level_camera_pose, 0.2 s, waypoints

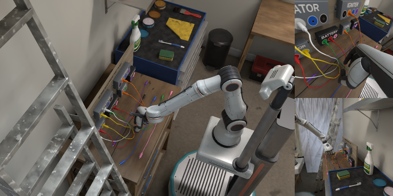R 18 1662 1077, -31 94 -17, 0 18 98, 10, tips 24 44 155, 25 90 157, 9 62 105, -14 57 93, -31 56 83. Base. Camera 1737, 4 79 61, 100 -5 0
R504915519469594483500518598010t500500500i500500500m500500500r500500500l500500500 B500500500

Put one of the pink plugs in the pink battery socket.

R511918508471594482482513598012t500499500i499501500
